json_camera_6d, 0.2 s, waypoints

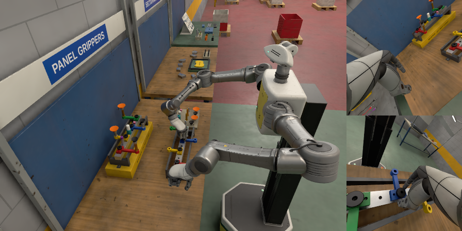R 59 148 1539, 5 81 58, 66 41 -63, 21, tips 14 25 134, 16 76 135, 7 47 80, -11 43 71. L 29 292 963, 5 81 58, 92 18 -33, 26, tips 14 -21 134, 16 -80 136, 7 -47 80, -11 -44 71. Base. Camera 1134, -5 -81 -58
{"right": {"position": [0.059, 0.148, 1.539], "rotation": [0.748, -0.415, 0.519, 0.662, 0.410, -0.627], "gripper": 0.021, "thumb": [0.014, 0.025, 0.134], "index": [0.016, 0.076, 0.135], "middle": [0.007, 0.047, 0.080], "ring": [-0.011, 0.043, 0.071]}, "left": {"position": [0.029, 0.292, 0.963], "rotation": [0.377, -0.556, 0.741, 0.925, 0.183, -0.334], "gripper": 0.026, "thumb": [0.014, -0.021, 0.134], "index": [0.016, -0.080, 0.136], "middle": [0.007, -0.047, 0.080], "ring": [-0.011, -0.044, 0.071]}, "base": [0.000, 0.000, 0.000]}

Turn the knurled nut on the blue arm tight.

{"right": {"position": [0.064, 0.145, 1.544], "rotation": [0.725, -0.430, 0.539, 0.687, 0.396, -0.609], "gripper": 0.018, "thumb": [0.014, 0.028, 0.134], "index": [0.016, 0.074, 0.135], "middle": [0.006, 0.047, 0.079], "ring": [-0.011, 0.044, 0.071]}, "left": {"position": [0.029, 0.293, 0.963], "rotation": [0.382, -0.554, 0.740, 0.923, 0.186, -0.337], "gripper": 0.026, "thumb": [0.014, -0.021, 0.134], "index": [0.016, -0.080, 0.136], "middle": [0.007, -0.047, 0.079], "ring": [-0.011, -0.044, 0.071]}, "base": [0.000, 0.000, 0.000]}
